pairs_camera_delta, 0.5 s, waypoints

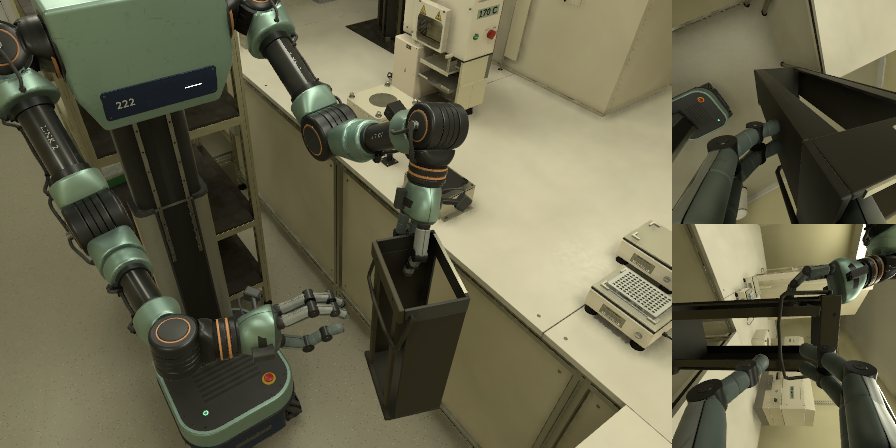R -1 146 783, 96 -12 25, 8 -74 -67, 33, tips 0 -26 145, 12 25 147, -12 25 147. L 120 68 848, -12 91 40, 14 41 -90, 0, tips 0 7 145, 12 -11 147, -12 -8 146. Camera 1008, 0 -75 -67

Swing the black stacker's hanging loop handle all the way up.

R: position x=-1 y=-4 z=+0 grip=+1 thumb thumb_x=+0 thumb_y=+0 thumb_z=+0 index index_x=+0 index_y=+0 index_z=+0 middle middle_x=+0 middle_y=+0 middle_z=+0 | L: position x=-3 y=-5 z=-3 rotation rx=-1.1 ry=+0.1 rz=-0.1 thumb thumb_x=+0 thumb_y=-22 thumb_z=-13 index index_x=+0 index_y=+22 index_z=-11 middle middle_x=+0 middle_y=+17 middle_z=-8
